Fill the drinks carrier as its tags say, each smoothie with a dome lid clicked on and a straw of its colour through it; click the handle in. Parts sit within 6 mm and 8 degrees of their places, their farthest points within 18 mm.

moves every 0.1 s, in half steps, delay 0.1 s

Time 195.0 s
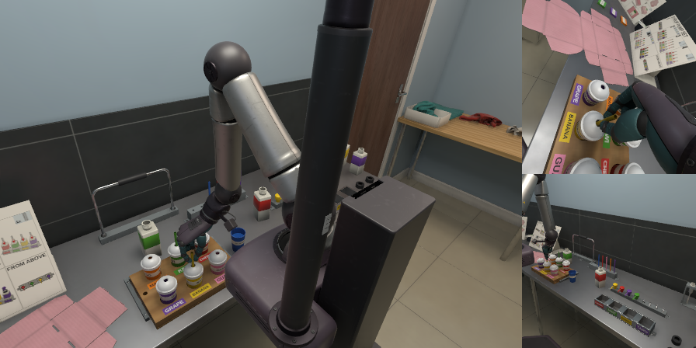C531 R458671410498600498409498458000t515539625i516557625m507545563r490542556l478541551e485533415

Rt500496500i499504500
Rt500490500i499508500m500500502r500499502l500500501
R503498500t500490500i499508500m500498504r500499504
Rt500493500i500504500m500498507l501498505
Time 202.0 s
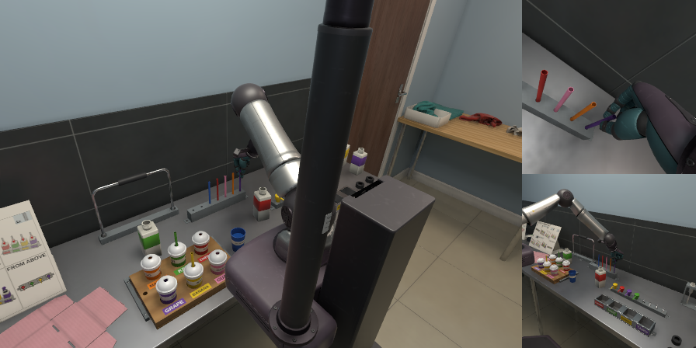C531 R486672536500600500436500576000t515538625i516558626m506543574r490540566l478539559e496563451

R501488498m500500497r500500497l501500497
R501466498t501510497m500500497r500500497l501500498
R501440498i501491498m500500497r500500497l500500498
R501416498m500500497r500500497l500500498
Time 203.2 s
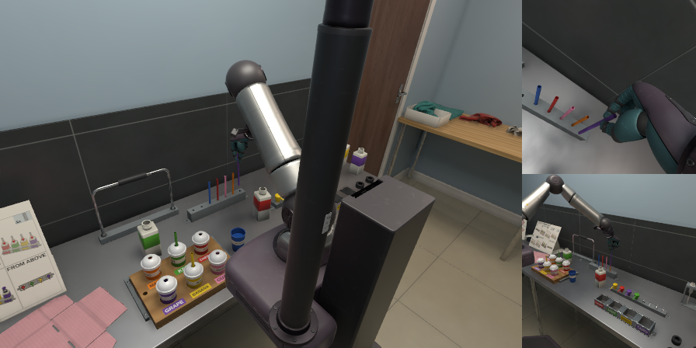C531 R482647524500600501432500573000t515539624i516558626m507544567r490542559l478541554e493542434

R458472364499466502500e521430430
R457478359500462503500t501507498i501493498e522436431
R457480356500460503500t501508498i501492498m500500499e521442430
R457484356500460503500m500500498r500500499l500500499e521448433
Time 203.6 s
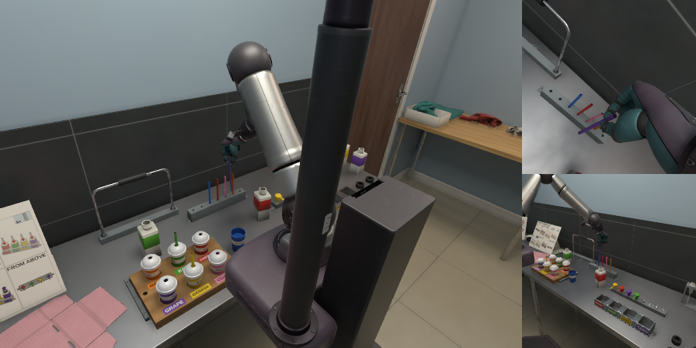C531 R475642503499600501420499560000t515539624i516558626m507544567r490542559l478541554e497531422

R457484356499460502500t501509497i501491497r500501498l500500498
R459484357499460502500m500501498l500501498
R459482357499460502500m500501498r500501498
R459482357499460502500m500501498l500501499
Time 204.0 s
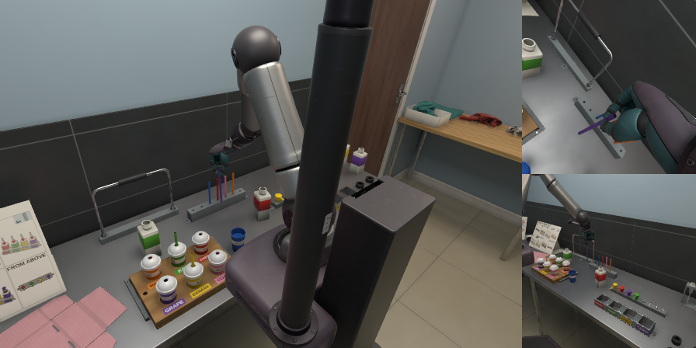C531 R468640480498600501408498540000t515539624i516557626m507545565r490543558l478541552e501523411

R457482359500462503500
R456484357500462503500
R459484357500462503500
R459484357499460502500
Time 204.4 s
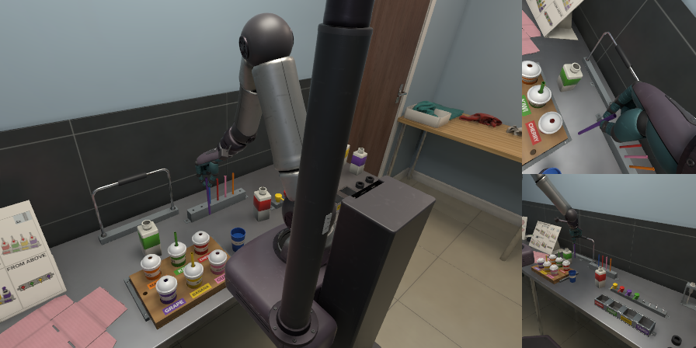C531 R460637456496600501402496520000t515539624i516557626m507545563r490543557l478542551e506517400

R459482357499460502500
R457482359499460502500
R457482359500462503500
R460484358500462503500
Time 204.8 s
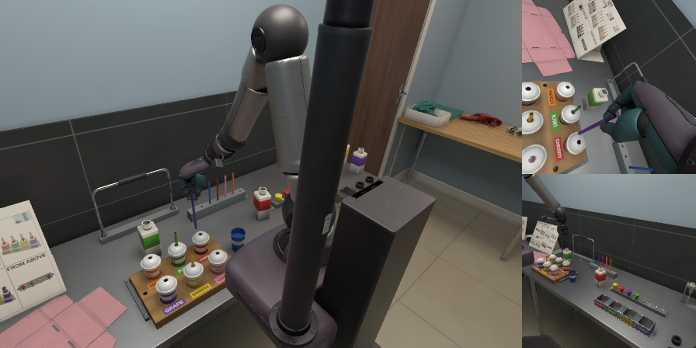C531 R453635433496600500400496497000t515539624i516557626m507545563r490543557l478542551e512514392

R460488358499466502500
R461494361499470502500
R462502375499478502500
R469510393
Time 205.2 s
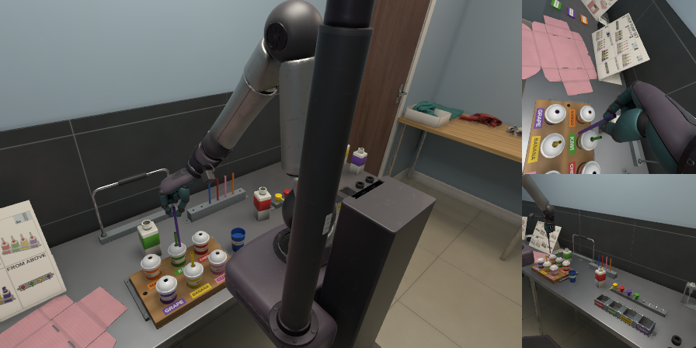C531 R445633410495600499402495478000t515539624i516557626m507545563r490543557l478542551e515513386

R477520419499494502500
R486526446
R494526468
hold
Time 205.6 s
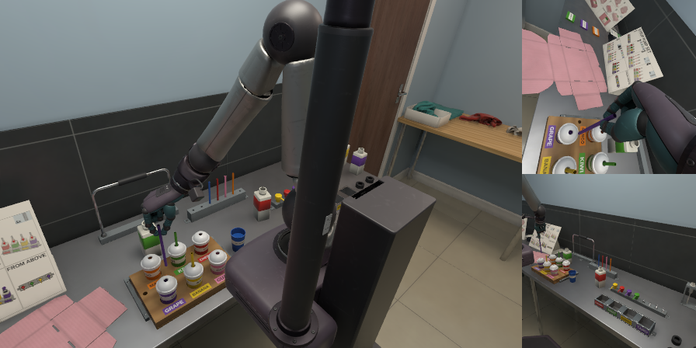C531 R441636397494600499403494475000t515539624i516557626m507545563r490543557l478542551e512513386

hold
hold
hold
hold
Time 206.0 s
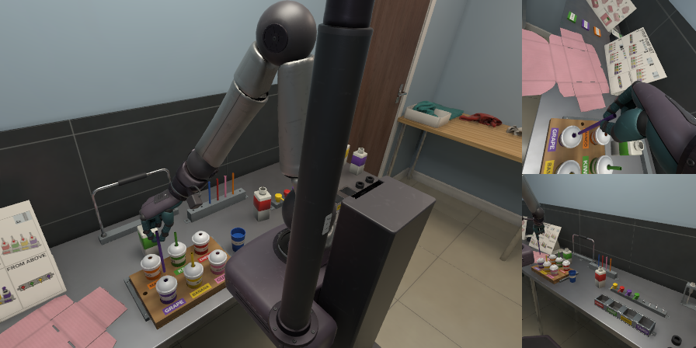C531 R441638396494600499403494475000t515539624i516557626m507545563r490543557l478542551e511513386

hold
R503500502
hold
R503500502
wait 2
R504514501499500502500
R506528502498500503500
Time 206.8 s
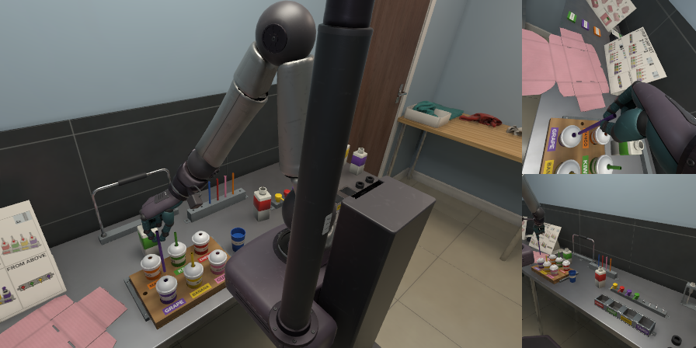C531 R441638396494600499403494475000t515539624i516557626m507545563r490543557l478542551e511514387

R506540502
R506540502
R504538501499500502500
R504536501
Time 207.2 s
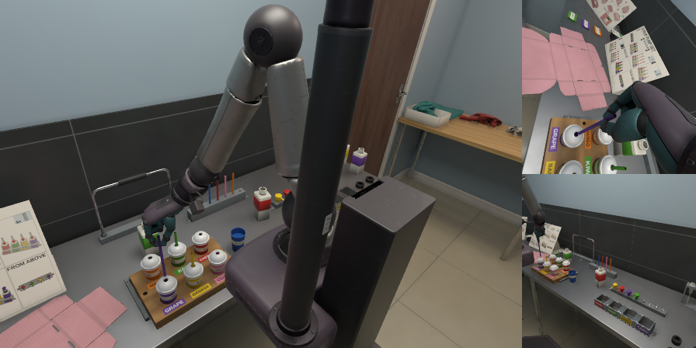C531 R441644397493600497404493475000t515539624i516557626m507545563r490543557l478542551e504516390

R504546501
R503558500
R503574500
R503584500
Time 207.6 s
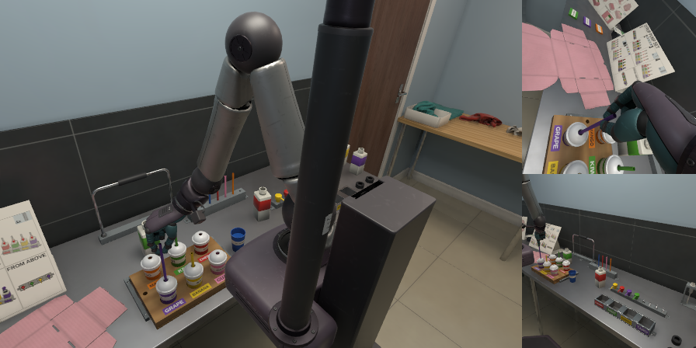C531 R441652397493600497404492475000t515539624i516557626m507545563r490543557l478542551e493521393

R504586501500500500500
R504580501
R504566501t502509498i502490497r499500499
R503548500e445546506
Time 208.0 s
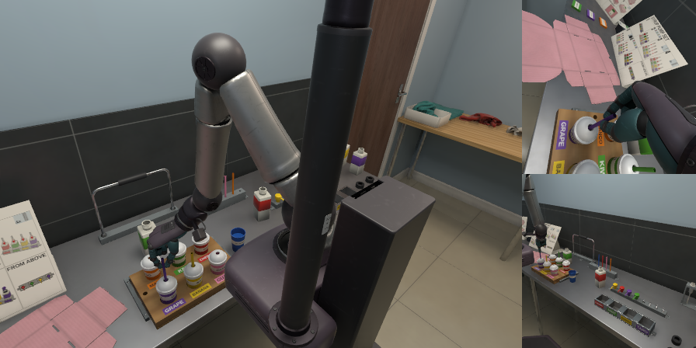C531 R441666397493600497404492474000t515539624i516557626m507545563r490543557l478542551e478531397

R503528500
R503512500
hold
hold
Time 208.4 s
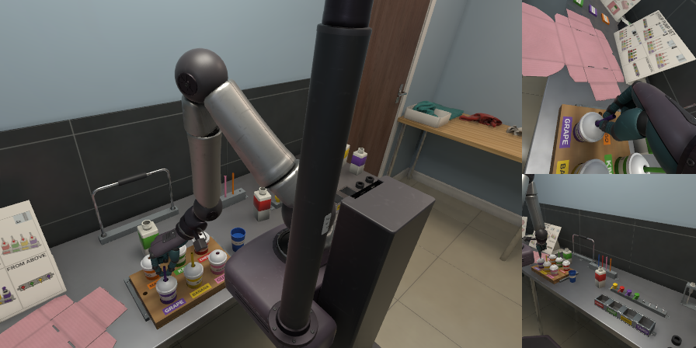C531 R441671397493600497404492474000t516539625i517557626m507545563r489543556l478542551e474535397

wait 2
Rt501507498i501493498
Rt500502499i500498499
Rt500499500i500501500
Rt500497500i500503500
Rt500495500i500505500
Rt500488499i499511499m500498503r500500503l501498503
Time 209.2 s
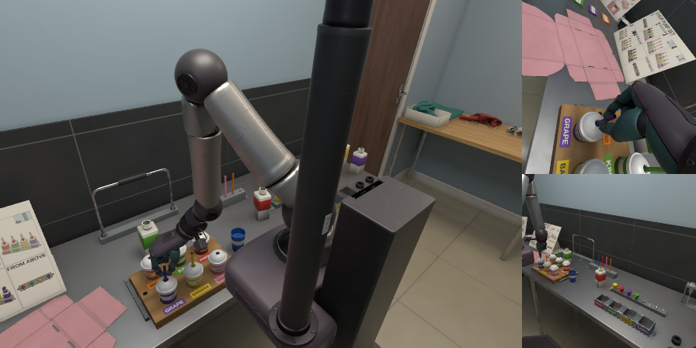C531 R442671397493600497404492475001t516537625i516559626m507545563r489543556l478542551e474535397

Rt500491499i499506499m500499503r500499504l500499503
Rt499495500i499503500m500499507r500498507l500499504
Rt499499500m500500506r500499504
Rm500500503r500501503l501498504
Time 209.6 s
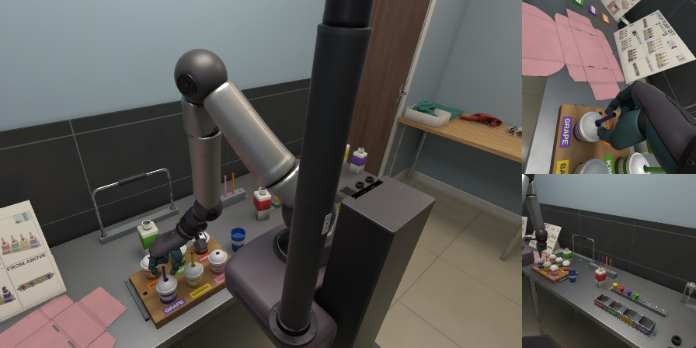C531 R441671397493600497404492475013t516527625i515567625m507544569r490541562l478541555e474535397

R503494500i500499500m499500502r500500502
R503478500m499500502l501499503
R503458500m500500503r500500502
R502442501r500500501
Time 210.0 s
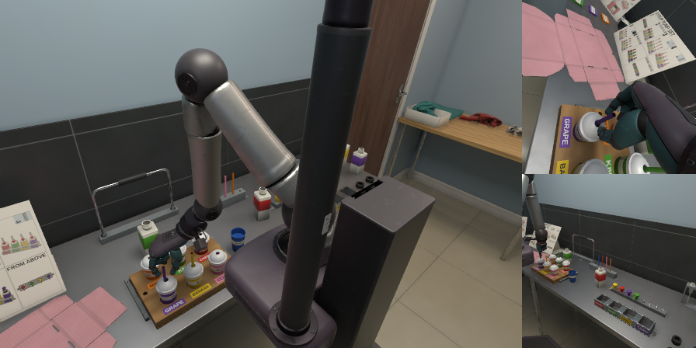C531 R441669397493600497404492475012t515528624i515566626m506543572r490541564l478539559e477532397

R504436505m500500502r500499501
R507442523
R510452546500502500500
R517464579500506500500
